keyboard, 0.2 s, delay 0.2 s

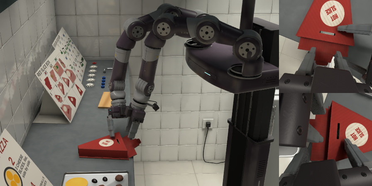R -78 876 1511, 12 82 -56, -85 -21 -48, 90. L -40 846 1471, -29 96 -8, -26 0 96, 48. Base. Camera 1824, 0 41 91, 100 0 0

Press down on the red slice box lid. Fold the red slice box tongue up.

R> x1 L> d23 f2 w8 k3 j12 x28
